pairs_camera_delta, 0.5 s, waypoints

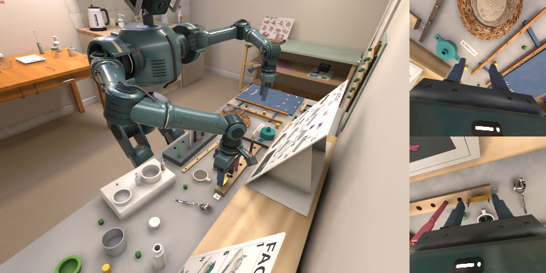R 73 139 735, -5 81 59, -57 46 -68, 63. L 289 -203 1052, -4 81 58, 8 -58 81, 54. Base. Camera 605, 4 -81 -59

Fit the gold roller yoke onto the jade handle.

R: position x=-3 y=+13 z=+10 rotation rx=+0.0 ry=+0.1 rz=+0.0 | L: position x=+0 y=+0 z=+0 | base forward=+0 left=+0 turn_left=+0.0
